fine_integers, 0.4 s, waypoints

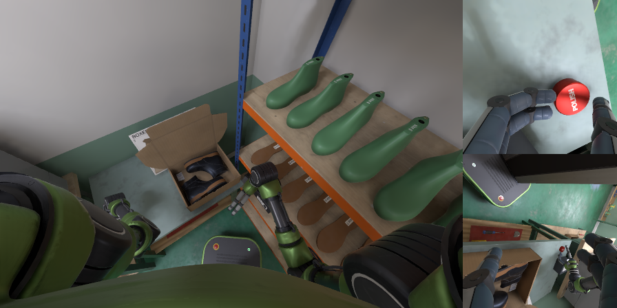R 308 -7 1061, -44 48 -76, -72 32 62, 110, tips 0 -64 151, 12 69 147, -12 59 147. L 171 554 815, -16 -3 -99, -98 -14 16, 55, tips 0 82 143, 12 10 131, -12 9 131. Base. Camera 100 7 1817, 52 4 -85, 7 -100 0
30839,-662,106150,14322,-24277,-10164,11041,0,-6370,15061,1151,6868,14698,-1152,5894,14722,17108,55365,81475,22719,-19783,-1549,5533,0,8215,14294,1151,1018,13096,-1151,926,13118,0,0,0

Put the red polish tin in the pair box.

30829,-672,106151,14326,-24274,-10176,11091,0,-6452,15058,1152,6863,14703,-1152,5900,14716,17119,55351,80981,22726,-19796,-1550,5779,0,8825,13904,1152,1010,13107,-1151,985,13110,-4,6,4
